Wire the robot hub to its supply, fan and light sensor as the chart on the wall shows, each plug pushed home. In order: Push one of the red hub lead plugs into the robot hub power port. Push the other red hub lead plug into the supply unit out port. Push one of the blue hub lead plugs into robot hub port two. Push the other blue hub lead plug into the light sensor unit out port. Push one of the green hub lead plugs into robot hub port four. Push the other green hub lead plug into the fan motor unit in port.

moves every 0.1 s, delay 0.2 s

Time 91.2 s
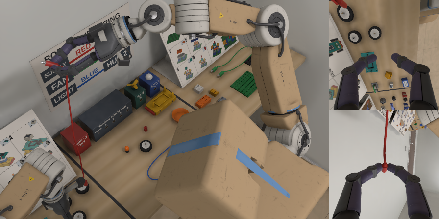C552 R440632385409536480521500402006t500490645i500512646e556630412 L424752349500600500562500422030t500523646i500477646e418663300

hold
hold
hold
hold
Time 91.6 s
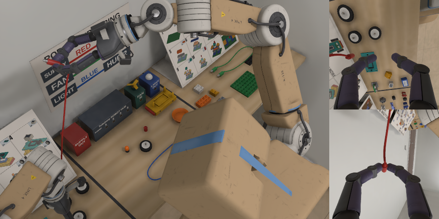C552 R441632386409536480521500402006t500490645i500512646e555629412 L425751349500600500562500422030t500523646i500477646e418663300

hold
hold
R502506493
R503513485500501499500
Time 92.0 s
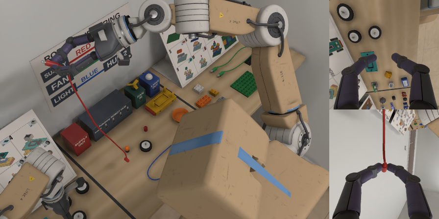C552 R441632386409536480521500402006t500490645i500512646e556629412 L425752349500600500562500422030t500523646i500477646e418663300

R504520479500501498500
R506524478500501497500t500522488i500464477
R509527483500501496500
R513526491500502495500
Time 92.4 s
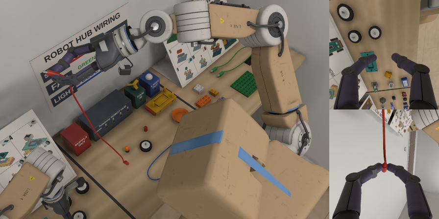C552 R442638379409538481520499402006t500490645i500512646e555630412 L425752349500600500562500422030t500523646i500477646e418663300

R517524502500502494500
R520523509500503494500
R522523513500503493500e513503510 L502499501
R523524515500503493500e514503511 L503499502
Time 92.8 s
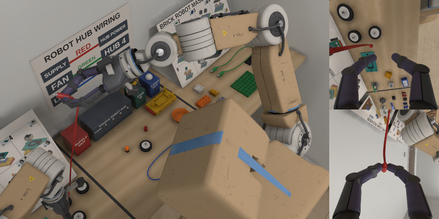C552 R447650377412544484517498401006t500489645i500512646e558631415 L425752349500600500562500422030t500523646i500477646e418663300

R526528517500503492500e515504512 L507500505500501500500
R529532519500504490500 L511502509
R532537521500505488500 L515503514500502500500
R534540523500506488500 L517503518500503500500
